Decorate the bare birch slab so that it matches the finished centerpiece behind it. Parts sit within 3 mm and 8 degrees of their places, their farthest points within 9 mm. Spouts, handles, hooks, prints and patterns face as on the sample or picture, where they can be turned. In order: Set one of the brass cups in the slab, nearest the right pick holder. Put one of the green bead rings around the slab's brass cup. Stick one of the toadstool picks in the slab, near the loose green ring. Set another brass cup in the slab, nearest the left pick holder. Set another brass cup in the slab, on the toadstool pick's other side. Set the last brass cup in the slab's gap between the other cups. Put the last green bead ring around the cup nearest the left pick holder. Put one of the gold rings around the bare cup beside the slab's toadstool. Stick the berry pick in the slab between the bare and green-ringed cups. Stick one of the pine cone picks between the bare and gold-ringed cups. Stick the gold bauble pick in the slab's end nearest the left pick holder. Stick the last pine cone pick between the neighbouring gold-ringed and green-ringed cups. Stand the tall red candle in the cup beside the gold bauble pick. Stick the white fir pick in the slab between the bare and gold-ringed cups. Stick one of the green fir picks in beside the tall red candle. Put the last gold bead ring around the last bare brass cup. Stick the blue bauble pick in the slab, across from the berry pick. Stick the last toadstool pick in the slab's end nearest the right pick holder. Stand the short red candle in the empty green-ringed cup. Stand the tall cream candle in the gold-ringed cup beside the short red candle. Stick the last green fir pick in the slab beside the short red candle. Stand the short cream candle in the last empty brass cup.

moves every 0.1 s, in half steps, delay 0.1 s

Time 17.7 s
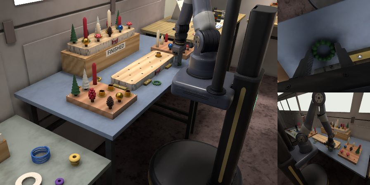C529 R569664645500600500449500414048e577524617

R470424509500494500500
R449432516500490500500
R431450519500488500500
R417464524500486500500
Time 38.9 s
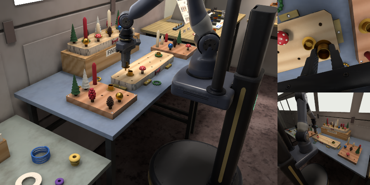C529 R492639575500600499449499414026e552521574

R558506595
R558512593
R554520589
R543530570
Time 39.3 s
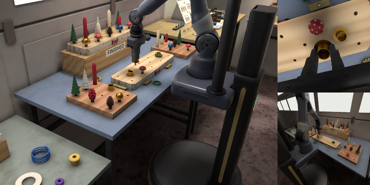C529 R504640595500600499449499414026e558518582

R528538543
R513532521
R504516508
hold
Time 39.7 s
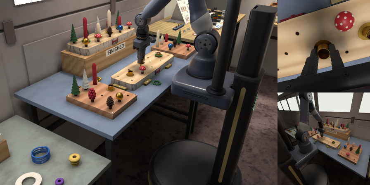C529 R510647606500600500449500414026e556520588

R500498500
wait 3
R500500500
hold
hold
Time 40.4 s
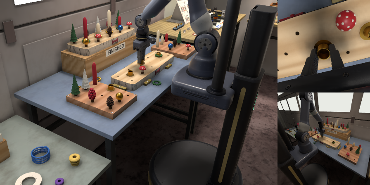C529 R510648606500600500449500414026e555520588

hold
R500508500
R500518500
R500524500
R502524500
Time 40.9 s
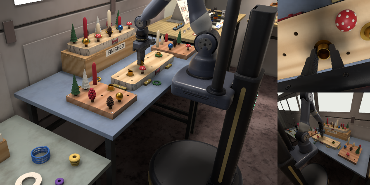C529 R510651606500600500449500414026e552522589

R502522500
R502518500
R502510500
hold
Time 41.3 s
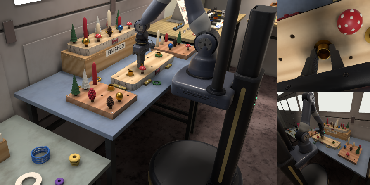C529 R510655606500600500449500414026e549524590

hold
R502500502500500500515
hold
hold
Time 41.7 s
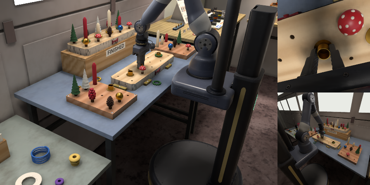C529 R510655606500600500449500414035e549524590

hold
hold
hold
R500488498
R498468496
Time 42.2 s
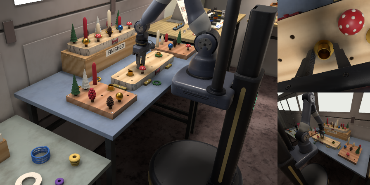C529 R510655606500600500449500414041e549524590

R491460482
R476464459
R463476438
R454484422
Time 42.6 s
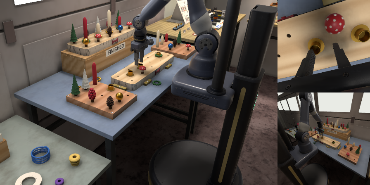C529 R505647598500600500449500414041e553521584

R446490411
R446496409
R444500407
R446502409
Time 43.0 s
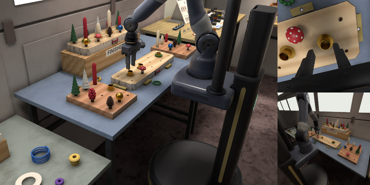C529 R493646578500600500449500414041e547523576

R446504409
R446506409
R446510411
R446514413
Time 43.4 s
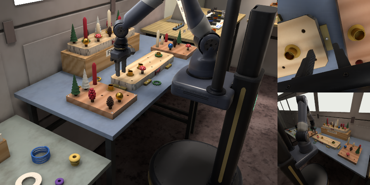C529 R483647561500600500449500414041e541526569

R454522424
R467532442
R482536465
R493534488
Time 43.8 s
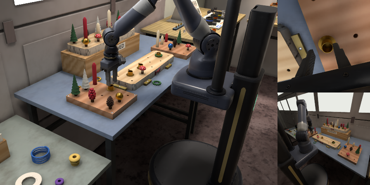C529 R474653546500600500449500414041e533534560

R500526500
R502512502
hold
hold
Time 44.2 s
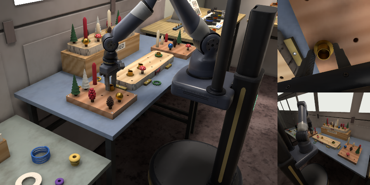C529 R474658545500600500449500414041e529537559

hold
hold
hold
R502498502
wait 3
R502498502500500500460
hold
hold
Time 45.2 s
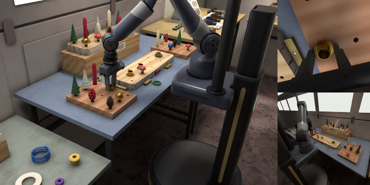C529 R474657545500600500449500414037e529537559

hold
hold
hold
R502488500
R502466500
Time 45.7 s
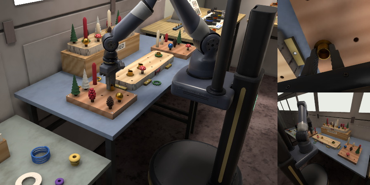C529 R474657545500600500449500414026e529537559

R506448506
R513440521
R528446543
R543456566
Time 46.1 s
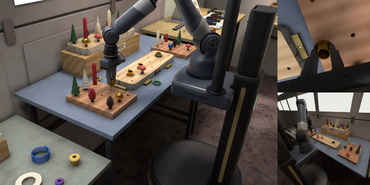C529 R475648547500600500449500414026e535532561

R552468583
R558478591
R558484593
R560488595500500500500
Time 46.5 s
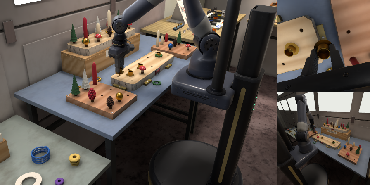C529 R485641563500600499449499414026e545524569

R560490595
R560492595
R558494595
R560496595
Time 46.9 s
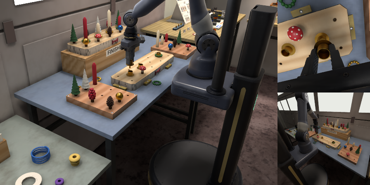C529 R497639584500600499449499414026e555519578

R558498595
R558500595
R560504595
R558508595
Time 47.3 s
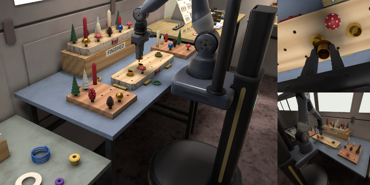C529 R509639604500600499449499414026e562517585

R556514593
R552522585
R543532568
R526536543
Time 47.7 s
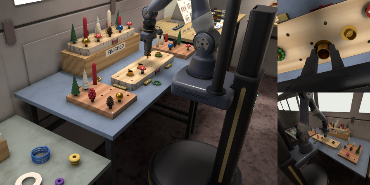C529 R522643626499600499449499414026e564519595

R513532521
hold
R500502502
hold
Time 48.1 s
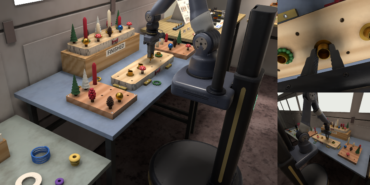C529 R524648630500600500449500414026e561520598

hold
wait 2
R500500498
hold
hold
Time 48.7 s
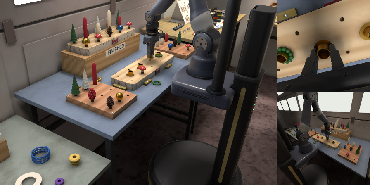C529 R524648630500600500449500414026e561520598

hold
R500508500
R500518500500502500500
R500524500
R502524500
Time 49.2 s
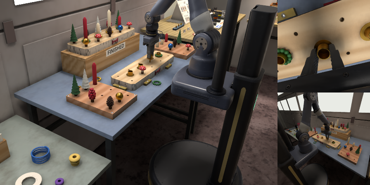C529 R524651630500600500448500414026e559522600

R502522500
R502518500
hold
R500502500
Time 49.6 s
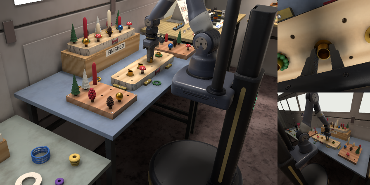C529 R524655630500600500448500415026e556524602

hold
hold
R502502500500500500515
hold
hold
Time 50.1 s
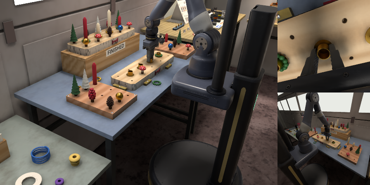C529 R524655630500600500448500415029e556524603

R500498500
R500486498
R500468496
R505460482
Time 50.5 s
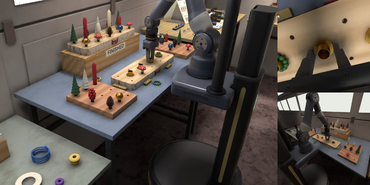C529 R524654630500600500448500415041e558522601

R508464460
R511476434500500500519
R514488413
R517496403
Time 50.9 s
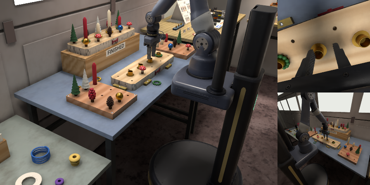C529 R525647621500600500448500415041e563519594

R517502399
R517508399
R517512399
R515516403
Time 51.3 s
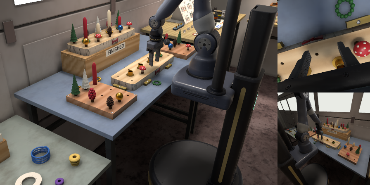C529 R529648600500600500448500415060e567516584

R514524411
R511530430
R508534456
R503528478
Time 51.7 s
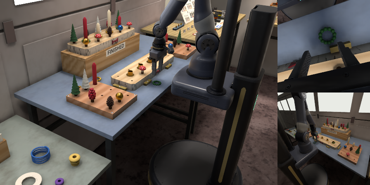C529 R532654580500600500448500415060e561517576

hold
hold
hold
hold
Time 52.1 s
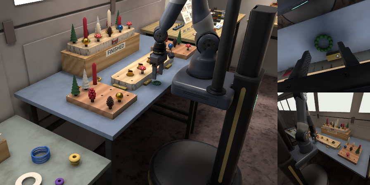C529 R532656578500600500448500415060e559518576

R500524502
R500548502
R500552502500498500500
R502538500
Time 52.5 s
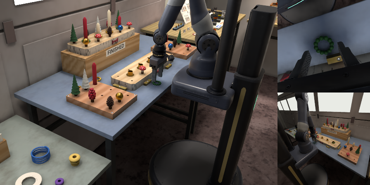C529 R532663578500600500448500415060e548523577

R502522500
hold
hold
R502498500500500502460
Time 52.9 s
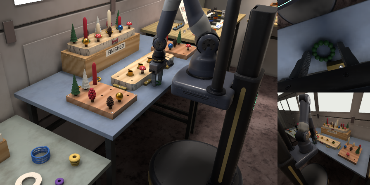C529 R532667578500600500449500414060e544525578

R502498500500500500460
R502500500500500500460
R500500502500500500490
R500496500500500500490
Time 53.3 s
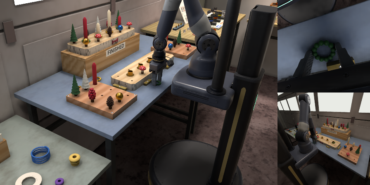C529 R532667578500600500449500414049e544525578

R498480498500500500490
R494462494
R477452479
R458452464
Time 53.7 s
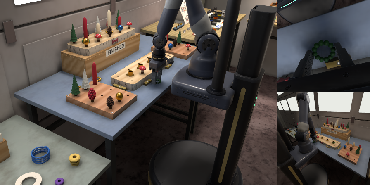C529 R531663578500600500449500414049e549522577

R440456455
R430460457
R425464472
R424466494
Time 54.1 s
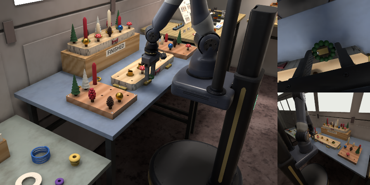C529 R520653569500600500449500414049e556519571

R427468525
R432474551
R441484563
R455496560
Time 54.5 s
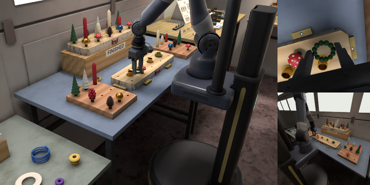C529 R504646572500600499449499414049e554520573

R472510545
R485520527
R493514512
hold
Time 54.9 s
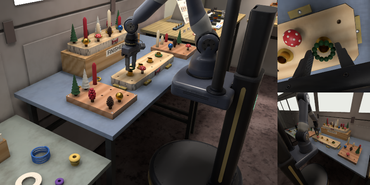C529 R496648582500600500449500414049e548523578

hold
hold
R502500500500498500500
hold
R504504498
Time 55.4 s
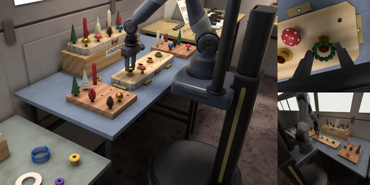C529 R496649582500600500449500414049e547523578

R504508498
R502512500
R502514500
R502514500
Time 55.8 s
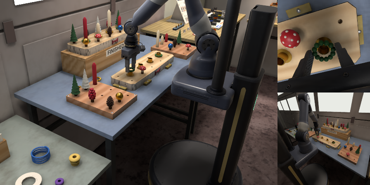C529 R496650582500600500449500414049e546524578

R502514500
R500516502
R502516502
R502514500
